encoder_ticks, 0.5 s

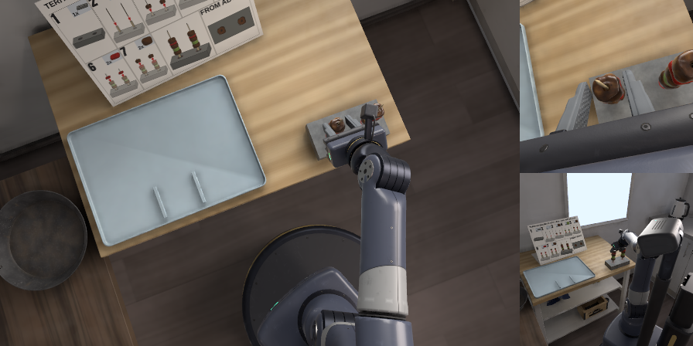R joints 47 7 96 22 44 -37, 416 -298 963, 57 -23 -79, -37 -93 1, 40. Torso joints 320. Base. Camera 360 -41 1869, 10 -7 -99, -66 -75 -1
2586,2127,3135,2300,2553,1625,40,320,0,0,2048

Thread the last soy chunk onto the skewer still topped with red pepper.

2605,2078,3129,2294,2611,1629,40,321,0,0,2048
